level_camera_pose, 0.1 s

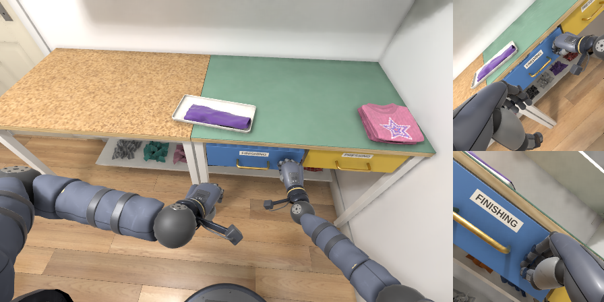R 212 712 479, -3 70 72, -2 -72 70, 0, tips 16 42 124, 21 53 125, 4 46 123, -12 49 121, -27 53 109. L -35 567 241, 5 100 6, -29 7 -96, 50, tips 15 -14 124, 21 -79 125, 4 -80 125, -13 -80 122, -27 -82 109. Base. Head 5 52. Camera 1402, 0 79 62, 100 0 0
R553678370497570572498428570000t500500500i500500500m500500500r500500500l500500500 L491642310505600506471507404050t500500500i500500500m500500500r500500500l500500500 B500500500 E500500

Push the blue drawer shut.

R554678372497570572498428570000t500503499i500498499m499505502r500502501 L491642310505600506471507404051i500500501
